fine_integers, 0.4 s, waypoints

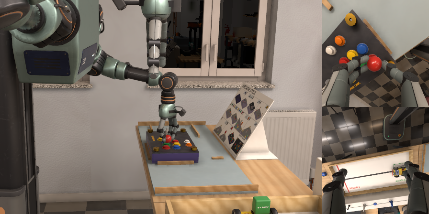R 330 -398 534, 0 0 -100, 0 100 0, 126, tips 0 -75 146, 12 74 147, -12 74 147. L 357 473 114, 0 0 -100, -58 -81 0, 26, tips 0 21 145, 12 -22 146, -12 -22 146. Base. Camera 357 -1232 649, -2 97 -23, 100 2 2
33007,-39849,53420,6,-31395,5,12610,0,-7490,14558,1152,7365,14673,-1152,7365,14673,35729,47344,11363,-29885,9576,-28,2590,0,2123,14519,1151,-2156,14637,-1152,-2199,14630,0,0,0

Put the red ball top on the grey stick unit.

32980,-39903,53406,5,-31385,12,12610,0,-7487,14559,1152,7360,14675,-1151,7360,14675,35905,53809,12022,-31167,-4072,-62,1136,0,1129,14216,1151,-1317,14404,-1151,-1368,14390,17,-2,0
